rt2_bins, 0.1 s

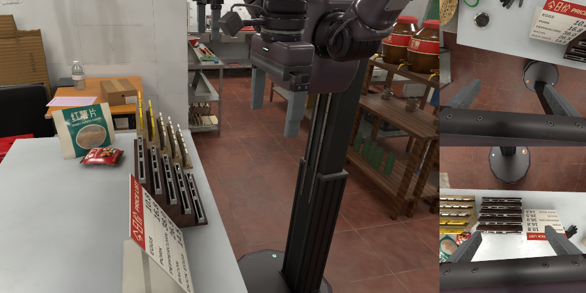R 376 10 614, 0 0 -100, 0 100 0, 110. L 405 454 547, 0 0 -100, 0 -100 0, 110. Base. Camera 664 895 743, -31 -83 -46, -94 34 3

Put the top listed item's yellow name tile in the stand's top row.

0 129 123 125 128 128 132 93 128 128 128 128 128 128 0 128 128 128
